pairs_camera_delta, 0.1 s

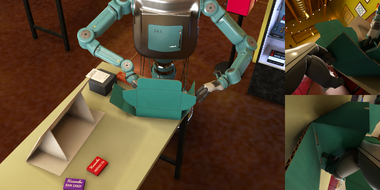R -20 64 1850, -23 96 -14, 97 22 -10, 0, tips 15 34 122, 20 46 123, 3 46 123. L 282 23 1806, -60 73 31, 55 10 83, 50, tips 15 -14 125, 21 -79 126, 4 -79 125. Base. Camera 1385, -1 -71 -71

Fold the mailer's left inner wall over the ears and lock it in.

R: position x=-1 y=+4 z=+5 rotation rx=+0.5 ry=+0.4 rz=+0.4 thumb thumb_x=+3 thumb_y=+23 thumb_z=-9 index index_x=-1 index_y=-14 index_z=-8 middle middle_x=+3 middle_y=-9 middle_z=-6 | L: position x=-22 y=+3 z=-3 rotation rx=-3.5 ry=+4.6 rz=+3.9 grip=+1 thumb thumb_x=+0 thumb_y=+0 thumb_z=+0 index index_x=+0 index_y=-1 index_z=+0 middle middle_x=+0 middle_y=+0 middle_z=+0 | base forward=+0 left=+0 turn_left=+0.0
